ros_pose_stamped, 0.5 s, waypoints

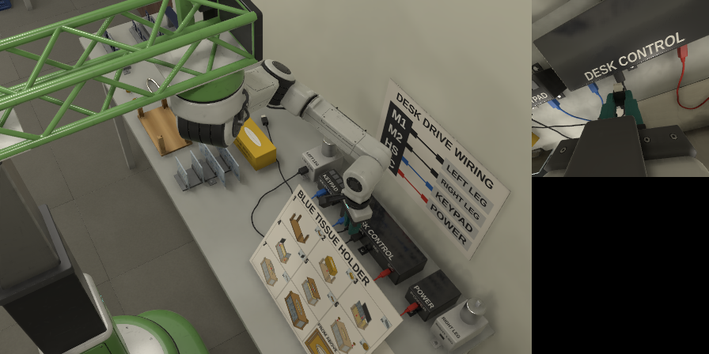R 664 -116 98, 1 0 -100, -22 -98 0, 19. Base. Camera 39 -708 1370, 31 53 -79, 86 -51 0
pose: {position: {x: 0.6640, y: -0.1160, z: 0.0977}, orientation: {x: 0.994, y: -0.109, z: 0.003, w: 0.001}}
gripper: {position: 0.0188}
base: {forward: 0.0000, left: 0.0000, turn_left: 0.000}

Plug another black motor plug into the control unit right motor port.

pose: {position: {x: 0.6634, y: -0.1871, z: 0.0486}, orientation: {x: 1.000, y: -0.005, z: 0.004, w: 0.000}}
gripper: {position: 0.0000}
base: {forward: -0.0001, left: 0.0000, turn_left: 0.000}
